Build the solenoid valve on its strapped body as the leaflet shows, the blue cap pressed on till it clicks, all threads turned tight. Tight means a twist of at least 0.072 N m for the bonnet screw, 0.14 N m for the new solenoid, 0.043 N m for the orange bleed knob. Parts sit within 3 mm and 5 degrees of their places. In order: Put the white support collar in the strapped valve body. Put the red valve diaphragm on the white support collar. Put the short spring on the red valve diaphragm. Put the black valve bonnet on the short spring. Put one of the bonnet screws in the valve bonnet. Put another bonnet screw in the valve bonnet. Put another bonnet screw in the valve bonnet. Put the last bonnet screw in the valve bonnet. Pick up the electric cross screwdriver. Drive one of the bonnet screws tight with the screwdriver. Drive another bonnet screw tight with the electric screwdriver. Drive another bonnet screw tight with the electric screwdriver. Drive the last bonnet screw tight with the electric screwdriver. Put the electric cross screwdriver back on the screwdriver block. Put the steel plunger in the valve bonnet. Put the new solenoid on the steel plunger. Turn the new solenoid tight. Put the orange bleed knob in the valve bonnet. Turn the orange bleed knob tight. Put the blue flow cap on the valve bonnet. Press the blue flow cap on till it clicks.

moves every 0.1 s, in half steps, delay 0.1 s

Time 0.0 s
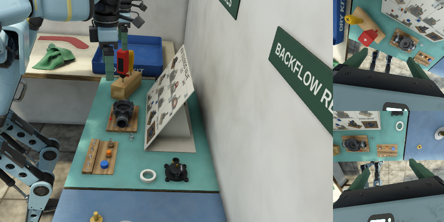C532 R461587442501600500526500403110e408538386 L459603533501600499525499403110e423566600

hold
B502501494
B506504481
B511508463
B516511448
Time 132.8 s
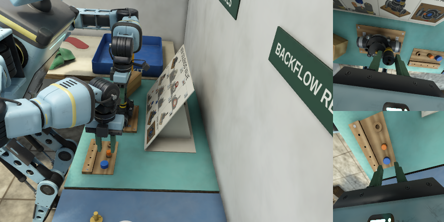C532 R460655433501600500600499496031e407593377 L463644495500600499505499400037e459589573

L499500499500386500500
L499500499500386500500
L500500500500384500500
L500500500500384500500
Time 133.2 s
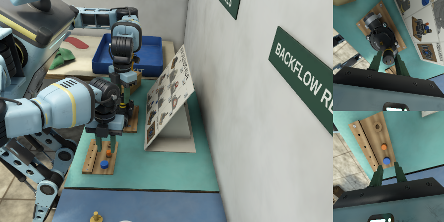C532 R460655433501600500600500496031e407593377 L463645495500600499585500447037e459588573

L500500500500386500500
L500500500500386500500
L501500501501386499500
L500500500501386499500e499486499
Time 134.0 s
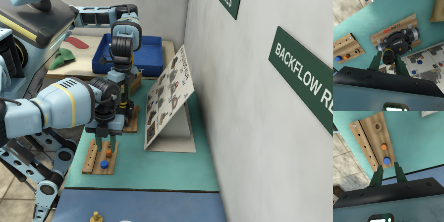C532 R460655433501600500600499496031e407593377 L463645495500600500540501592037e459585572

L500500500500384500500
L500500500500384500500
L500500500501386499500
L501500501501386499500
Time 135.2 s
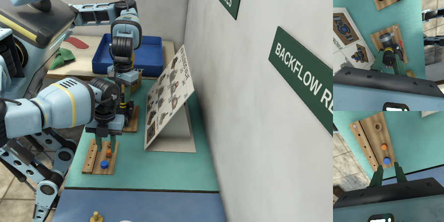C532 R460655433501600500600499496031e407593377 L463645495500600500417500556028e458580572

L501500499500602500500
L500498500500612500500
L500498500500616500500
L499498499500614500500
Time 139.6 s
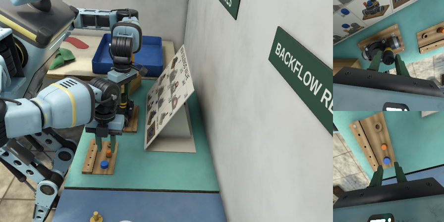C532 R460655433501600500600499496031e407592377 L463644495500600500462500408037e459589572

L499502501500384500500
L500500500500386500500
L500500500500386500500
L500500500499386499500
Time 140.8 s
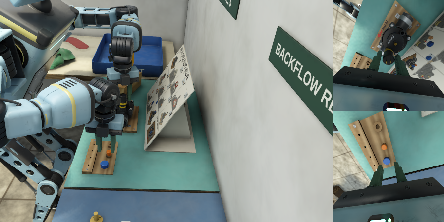C532 R460655433501600500600499496031e407593377 L463645495500600499588500548037e459586573

L500500500500384500500
L500500500500386500500e499486499
L501500501501386499500
L500500500501386499500
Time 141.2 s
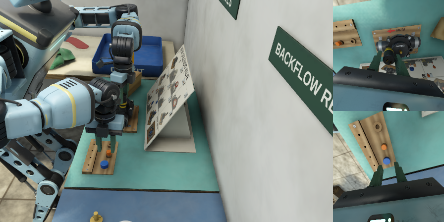C532 R460655433500600500600500496031e407594377 L463645495500600500510500600037e459584572

L500500500499384499500
L500500500500384500500
L501500501500386500500
L500500500500404500463
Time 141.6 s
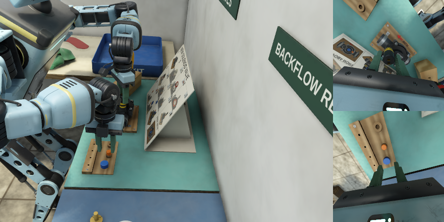C532 R460655433501600500600499496031e407594377 L463645495500600500439500579037e459582572

L500500500500436500500
L500500500500466500500
L501500499500486500500
L501500499500508500500
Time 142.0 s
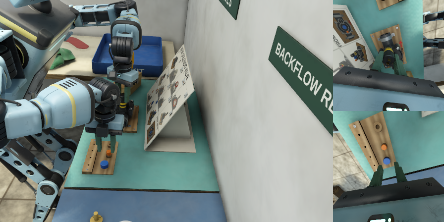C532 R460655433501600500600499496031e407594377 L463645495500600500412500547028e458581572

L501500499500536500500
L501500499500566500500
L501500499500592500500
L501500499500608500500e500504500
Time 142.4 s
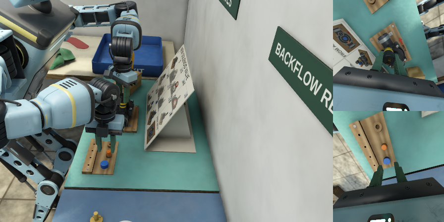C532 R460655433501600500600499496031e407594377 L463645495500600500440500580028e459583572

L500500497500614500500
L500500497500616500500
L500500497500614500500
L500500497500614500500
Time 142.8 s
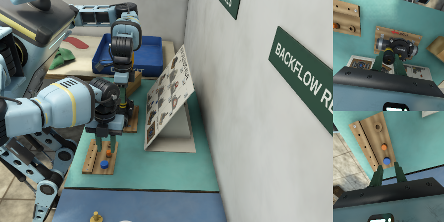C532 R460655433500600500600500496031e407592377 L463645495500600499520501598028e459584572

L499500499501614501500
L499500499501614501500
L499500499501614501500
L499500499501614501500
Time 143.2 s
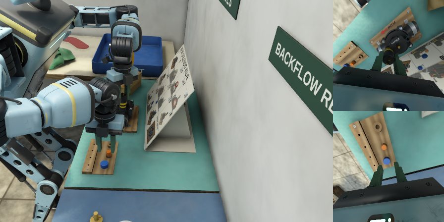C532 R460655433501600500600499496031e407592377 L463645495500600499587500550028e459586573

L499500499501616501500
L499500499500616500500
L499500499500614500500
L499500499501614501500
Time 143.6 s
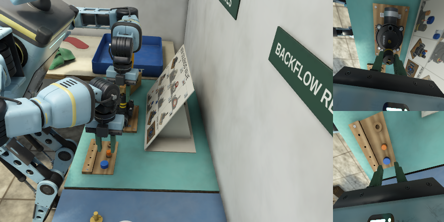C532 R460655433501600500600499496031e407592377 L463645495500600499598499478028e459588573

L500500500500614500500e500496497
L500500500500614500500
L500500500500612500500
L500500500500612500500
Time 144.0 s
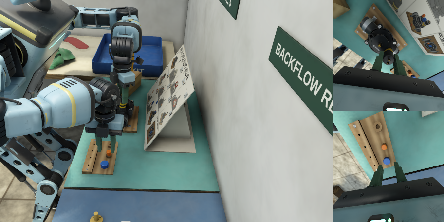C532 R460655432501600500600499496031e407592377 L463645495500600499548499412028e459588573

L500500500500614500500
L500500500500614500500
L500500500500614500500
L500500500500614500500
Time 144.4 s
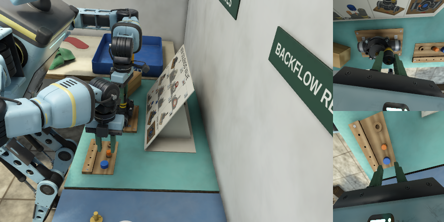C532 R460655433501600500600499496031e407592377 L463645495500600499456499410028e459590573

L500500500500612500500
L501500499500600500500
L501500499500578500500
L500500500500550500500
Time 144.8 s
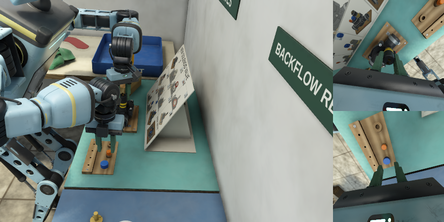C532 R460655433501600500600499496031e407592377 L463645495500600499408500462028e459591573

L500500500500522500500
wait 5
L500502500
hold
hold
L500502500500500500510
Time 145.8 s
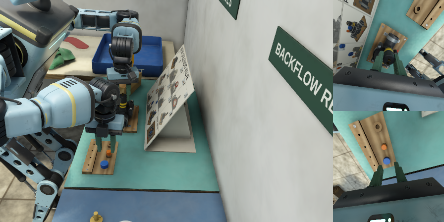C532 R460655433501600500600499496031e407592377 L463645495500600499404500471028e459591573

L500502500500500500509
hold
hold
L500500500500488500500
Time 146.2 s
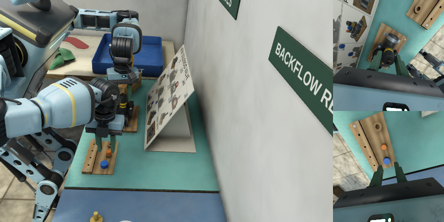C532 R460655433501600500600499496031e407592377 L463645495500600499404500471037e459591573

L500500500500466500500
L500500500500438500500
L500500500500410500500e500488500
L500500500500394500500
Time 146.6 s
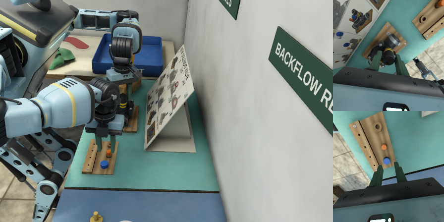C532 R460655433501600500600499496031e407592377 L463645495500600499420499441037e459591573

L500498500501388499500
L500500500500386500500
L500500500500388500500
L500500500500388500500
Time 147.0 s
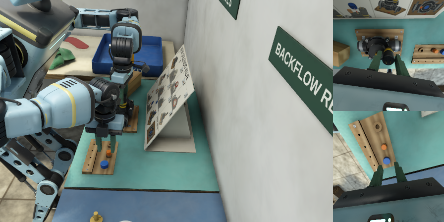C532 R460655432501600500600499496031e407593377 L463645495500600499490499400037e459589573

L499500499500388500500
L499500499500388500500
L500500500499388499500
L500500500499388499500
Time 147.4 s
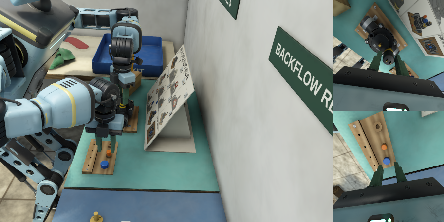C532 R460655432501600500600499496031e407593377 L463645495500600499575499433037e459589573

L500500500500388500500
L500500500500388500500
L500500500500388500500e499486499
L500500500500388500500
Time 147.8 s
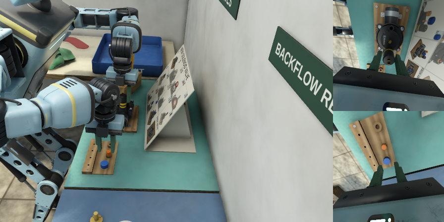C532 R460655432501600500600500496031e407592377 L463645495500600499599500511037e459587573

L501500499500388500500
L501502499500386500500
L500500500500388500500
L500498500500388500500
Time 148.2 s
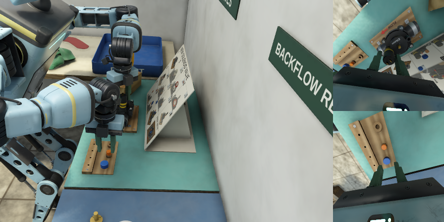C532 R460655433500600500600500496031e407592377 L463645495500600499566501575037e459586572

L501498501500388500500
L501500501500388500500
L500502500500388500500
L500500500500404500463e499486499
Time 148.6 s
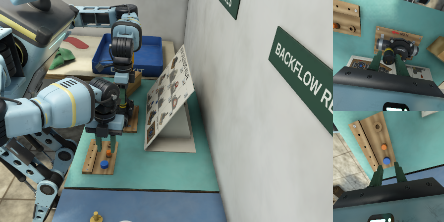C532 R460655433501600500600499496031e407592377 L463645495500600499489501599037e459585573

L500500500500436500500
L500500500500466500500
hold
L500500497500508500500
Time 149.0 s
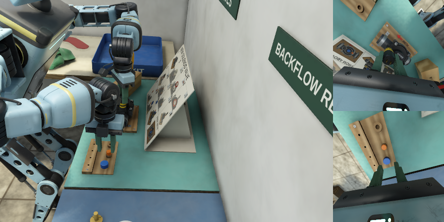C532 R460655433501600500600499496031e407593377 L463645495500600499449501586028e459583572

L500500497500532500500
L500500497500560500500
L500500497500584500500
L499500499500598500500
